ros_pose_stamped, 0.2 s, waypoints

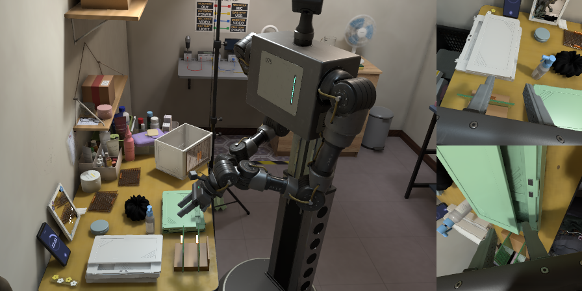R 344 -142 77, 69 19 -70, -71 33 -62, 40. L 487 -22 203, 65 -30 -70, -47 -88 -6, 46. Base. Camera 993 959 1091, -48 -73 -49, -85 52 5
right_pose: {position: {x: 0.3438, y: -0.1420, z: 0.0773}, orientation: {x: -0.562, y: 0.730, z: -0.145, w: 0.362}}
right_gripper: {position: 0.0400}
left_pose: {position: {x: 0.4875, y: -0.0224, z: 0.2027}, orientation: {x: 0.892, y: -0.235, z: 0.381, w: 0.067}}
left_gripper: {position: 0.0460}
base: {forward: 0.0000, left: 0.0000, turn_left: 0.000}

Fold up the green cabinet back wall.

right_pose: {position: {x: 0.3439, y: -0.1428, z: 0.0771}, orientation: {x: -0.562, y: 0.730, z: -0.145, w: 0.362}}
left_pose: {position: {x: 0.4855, y: -0.0437, z: 0.1842}, orientation: {x: 0.912, y: -0.199, z: 0.349, w: 0.077}}
